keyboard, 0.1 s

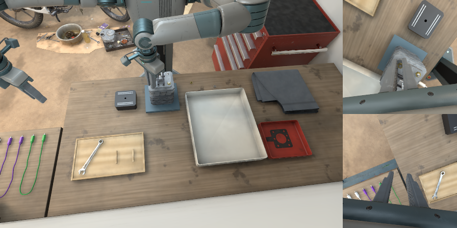R -513 587 355, 0 100 0, 91 0 -41, 33. L -74 628 455, 0 100 0, -69 0 72, 12. Base. Camera 813, 2 90 44, 100 -2 0

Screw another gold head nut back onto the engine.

L> w2 e12 x12
